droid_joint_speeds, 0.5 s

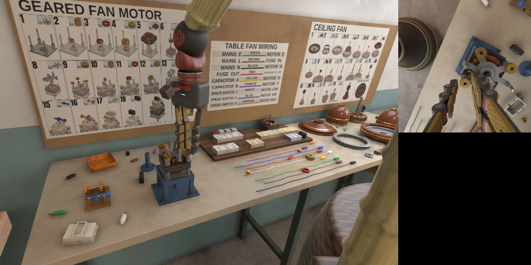R joints -48 10 35 96 0 38 85, 378 391 174, 0 0 -100, 59 80 0, 25. Torso joints 273. Camera -174 368 459, 91 -1 -41, 1 -100 4

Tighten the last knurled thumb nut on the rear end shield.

[0.00, 0.01, 0.00, 0.00, 0.00, -0.01, -0.37, 0.91, 0.000]
